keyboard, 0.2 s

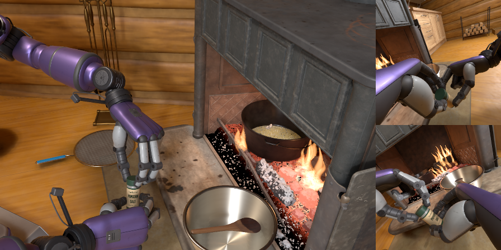R -173 825 786, -1 46 89, 100 4 0, 34, tips 27 51 217, 42 111 220, 11 111 220, -17 74 98, -39 73 89. L -171 759 832, -5 91 -41, -81 21 55, 36, tips 26 -52 216, 41 -115 218, 10 -113 217, -17 -75 98, -38 -73 89. Camera 1065, 0 56 83, 100 0 0

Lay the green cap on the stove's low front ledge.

R> x15 L> s1 q11 j5 x15
